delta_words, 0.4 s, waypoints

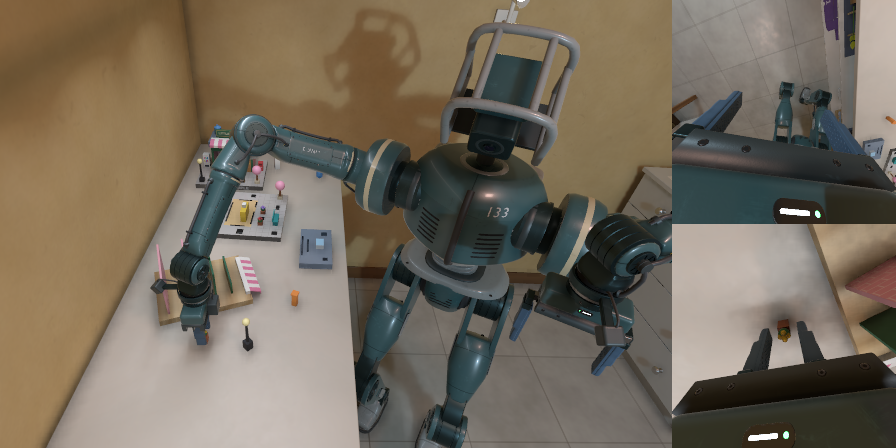R -251 812 622, 1 100 0, -6 0 100, 36. L 379 514 395, 0 100 0, -88 0 47, 110. Base. Camera 1624, 5 60 80, 100 -7 0

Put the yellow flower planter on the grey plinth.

R down 2 tipaway 0 B500500500
